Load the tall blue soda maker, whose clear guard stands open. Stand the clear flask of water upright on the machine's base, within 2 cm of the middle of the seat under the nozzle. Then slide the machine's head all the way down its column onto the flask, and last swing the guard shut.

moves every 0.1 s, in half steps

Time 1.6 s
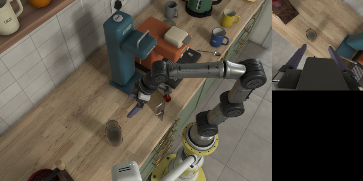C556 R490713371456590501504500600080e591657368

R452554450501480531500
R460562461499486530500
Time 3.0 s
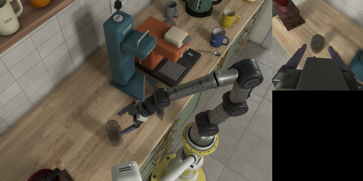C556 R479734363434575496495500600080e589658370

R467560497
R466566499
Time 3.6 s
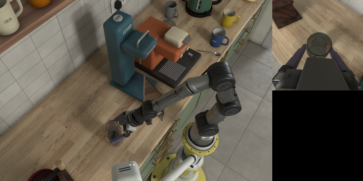C556 R469754363434575496495500600080e567660368

R485528498
R492514498
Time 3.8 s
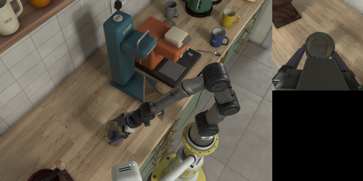C556 R468757363434575496494500600080e563660368

hold
hold
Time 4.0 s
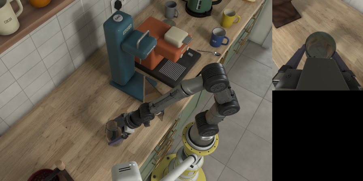C556 R467757363434575496494500600080e563661368

R502498501500500500460
hold
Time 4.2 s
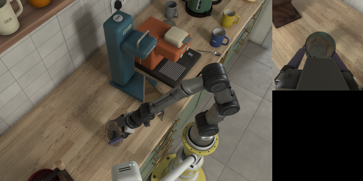C556 R468757363434575496494500600071e563661368

R500500500
hold
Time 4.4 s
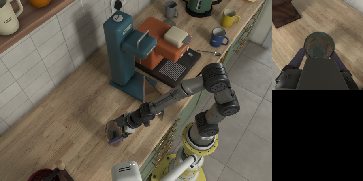C556 R468757363434575496494500600071e563661368

R500498500
R499486502
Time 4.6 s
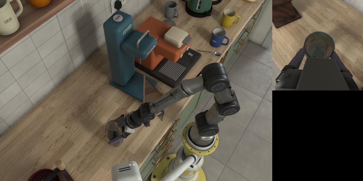C556 R468757362435576496494500600072e563661368

R499470502e513488501
R497458501
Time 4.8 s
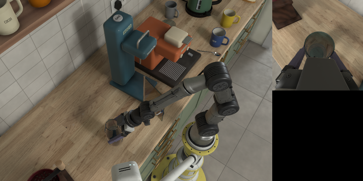C556 R468753363435576496494500600072e564659368

R500462500
R500474500
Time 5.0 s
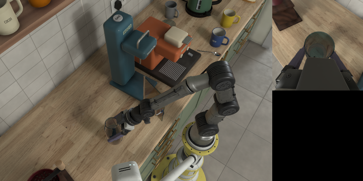C556 R468749363435576496494500600072e567659368

hold
hold
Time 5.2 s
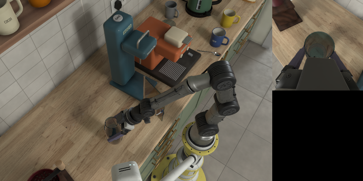C556 R468749363434575496494500600072e567658368

hold
R500490500
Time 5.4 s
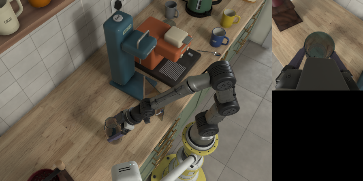C556 R468749363434575496494500600072e567658368

R500478500
R499460502
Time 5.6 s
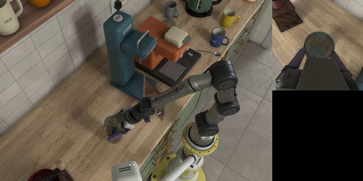C556 R468746363434575496494500600072e569658368

R500446500
R500426500
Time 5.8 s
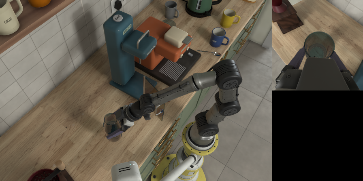C556 R468739363435576496494500600072e572657369

R500410500
R500400500
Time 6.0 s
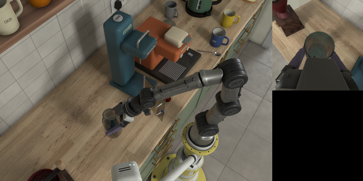C556 R468729363435576496494500600072e576657369

R500398500
R499398502
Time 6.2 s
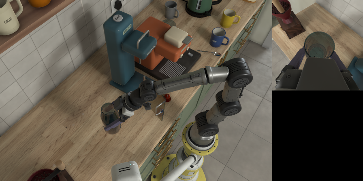C556 R468718363435576496494500600072e580656369

R499398502
R505398507500502500500
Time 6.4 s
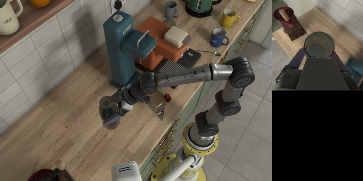C556 R468707363435576496494500600072e581656369

R514402515
R527420529500506500500
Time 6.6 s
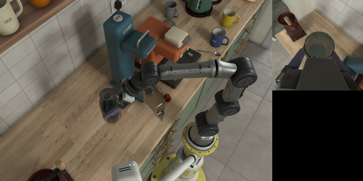C556 R470696365435576497496500600072e583655369

R542438544502508501500
R556460559501512503500
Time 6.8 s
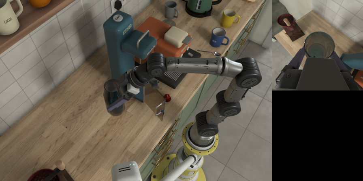C556 R475691371434576499499500600072e587656369

R565478571499516502500
R570492576500518500500
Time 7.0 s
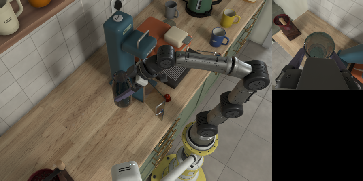C556 R483689379434575503505501600072e593657367

R571496577501520498500
R572500575501524498500
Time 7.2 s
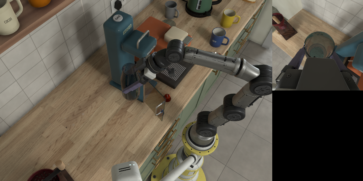C556 R491689387435575508513500599072e598658363

R571500577500526500500
R573500578500528500500
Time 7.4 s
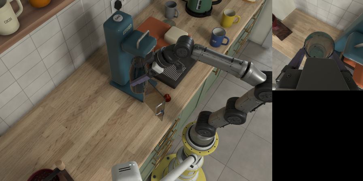C556 R498689395436575514523501597072e602660358

R575500579501530498500
R575500579501532498500
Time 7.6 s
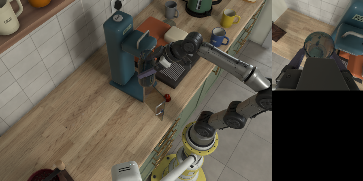C556 R507689404438575522534500594072e603661351

R572502580500532500500
R571512577500532500500
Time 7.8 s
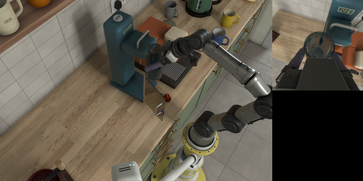C556 R515689412441575529544501590072e601662344

R567526572501532498500
R554548558501528498500
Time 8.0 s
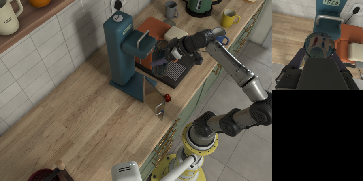C556 R521693419445575536554500584072e597662339

R542568544501522498500
R525586528500512500500
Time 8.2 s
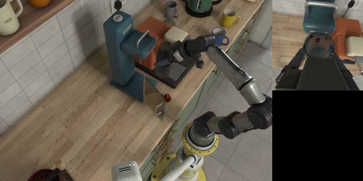C556 R525701424447575540560500580072e595663336

R512596511500506500500
R505602503
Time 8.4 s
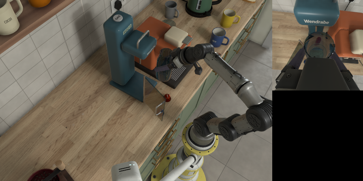C556 R526712424448575541561500579072e594664335

R503600499
R500600500
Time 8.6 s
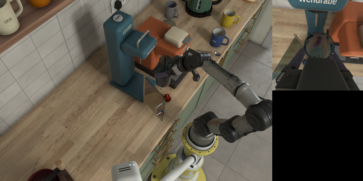C556 R526724424448575541561500579072e594664335

R497598501
R488592505498498499500
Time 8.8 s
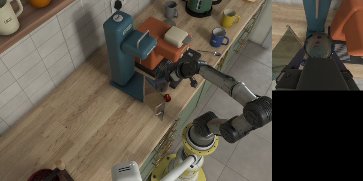C556 R525735425448575541561500579072e593664338

R477582512
R462564522498498499500
